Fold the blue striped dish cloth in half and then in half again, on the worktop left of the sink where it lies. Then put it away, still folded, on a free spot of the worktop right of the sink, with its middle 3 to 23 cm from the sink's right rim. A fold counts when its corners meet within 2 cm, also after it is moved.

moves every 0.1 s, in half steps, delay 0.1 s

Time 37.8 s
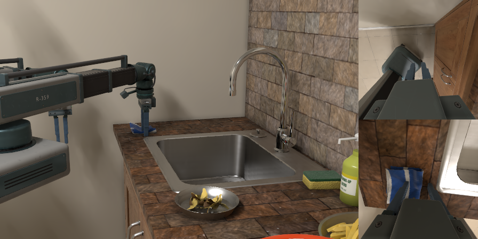C514 R469624673499600504522504403052e456562648 L394624641500600500596499527016e375562623

hold
hold
R497496499500500500492
hold
hold
hold
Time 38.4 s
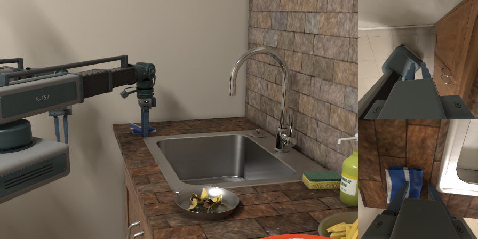C514 R468624673499600504522504403052e456562649 L394624641500600500596499527016e375562623

R499496498500500500492
hold
R499498496498500501492
hold
R499498498500500500492
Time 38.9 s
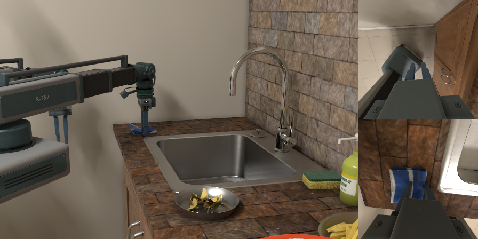C514 R468624674499600505522505403029e456562649 L394624641501600500596499527016e375562623

hold
R501498496498500501492
hold
R501498496497500499494
hold
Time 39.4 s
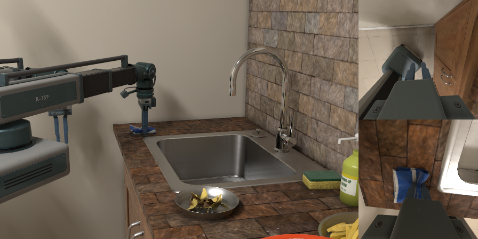C514 R468624674498600505522505403015e457562649 L394624640501600500596499527016e375562623

R501498496498500501497
hold
hold
hold
R499498498499500498497
R500498500
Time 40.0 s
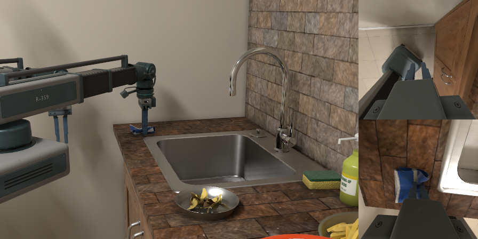C514 R468624674498600505523505403007e457562649 L394624640501600500596499527016e375562623

R499498504
R498498507
R497498509
R497498511
R497498511500500500497
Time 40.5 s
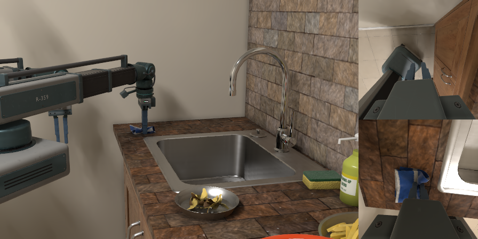C514 R468624674499600504523504403007e456562650 L394624640501600500596499527016e375562623

R497498511
R495498512
R495498512
R497498511
R497498509
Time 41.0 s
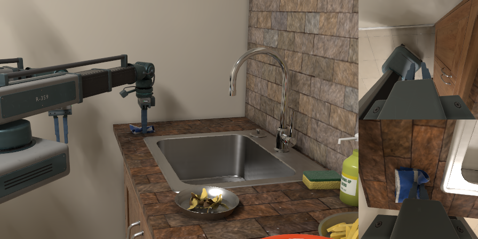C514 R468624677499600504522504403006e456562652 L394624640501600500596499527016e375562623

R497498509
R497498511
R497498511
hold
hold
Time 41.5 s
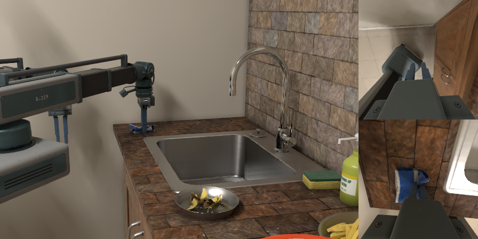C514 R467624679499600504522504403006e456562654 L394624640501600500596499527016e375562623

hold
R501498504507500502500
R504496505514500504500
R509492503523500505500
R514486504532500507500
R515478501537500509500
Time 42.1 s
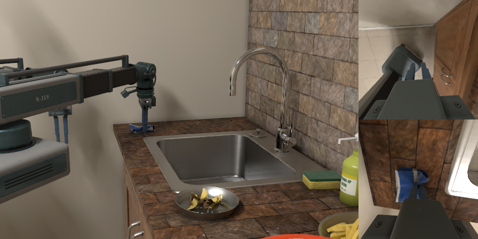C514 R468624680497599513522514403005e457562649 L394624641501600500596499527016e375562623

R515472501537500509500
R515468501536500507500
R515462500536500507500
R514456498537500509500
R517452495537500509500
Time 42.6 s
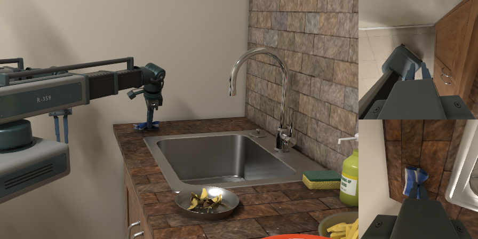C514 R473617680489589545520546414005e464562631 L394624641500600500596499527016e375562623

R519448486536500507500
R524444476536502507500
R539446456533504506500
R555450441529510505500
R567462434520518504500
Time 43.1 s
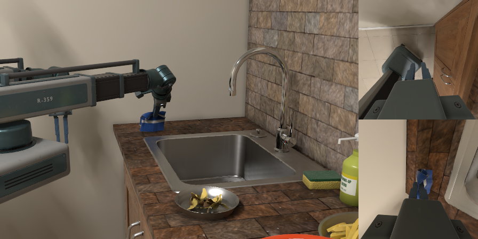C514 R480605674484568571515573433005e472562612 L394624641501600500596499527016e375562623

R580476435511526503500
R586486439506532500500
R589490438504534499500
R589492438502536499500
R589494438500538500500
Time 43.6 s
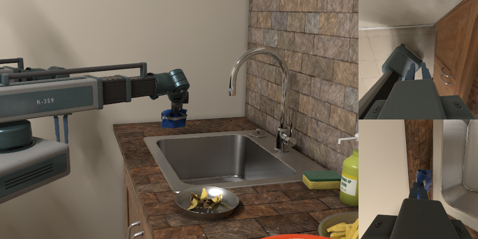C514 R502599657502559581498581441005e480562592 L394624641500600500596499527016e375562623

R587496437500538500500
R586496433500538500500
R583496430500538500500
R578496429500536500500
R577496427499536498500
